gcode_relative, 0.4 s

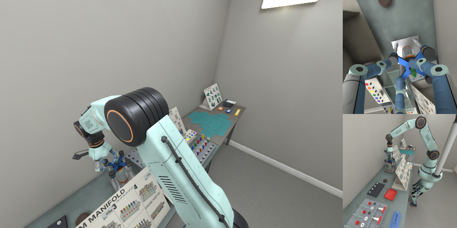R 524 95 266, 0 0 -100, 68 -74 0, 39, tips 0 -28 146, 24 14 146, -24 14 146. Base. Camera 30 143 804, 57 -63 -53, -74 -67 0

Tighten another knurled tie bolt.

G91 G1 X21.4 Y-1.2 Z0.8 A0.0 B0.1 C45.6 S38.8
